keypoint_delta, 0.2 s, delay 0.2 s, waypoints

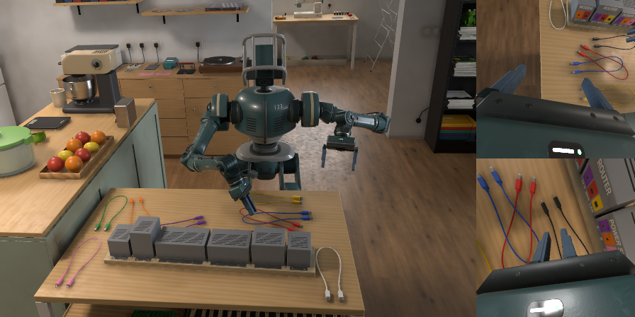R 21 926 1432, 43 86 -27, -26 -17 -95, 21. L 374 824 1589, -21 74 -64, -95 0 31, 110. Base. Camera 1020, -2 44 90, 100 4 0

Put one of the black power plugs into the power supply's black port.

R530516466503499514515497512 L499500500501500501501499500 B500500500
